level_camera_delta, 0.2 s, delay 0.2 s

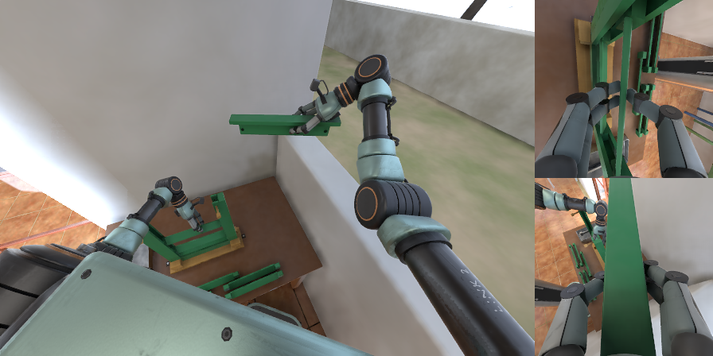R 84 331 487, -75 66 7, 8 -1 100, 14, tips 0 -15 145, 12 16 146, -12 16 146. L -298 752 338, 33 89 -32, 34 -43 -84, 2, tips 0 10 145, 12 -10 146, -12 -9 146. Base. Head 17 50. Camera 980, 0 77 64, 100 0 0

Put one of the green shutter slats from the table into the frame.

R500499500500500500486t500520491i500483493m500485494 L499565501501500501498t500481489i500515492m500517492 B500500500
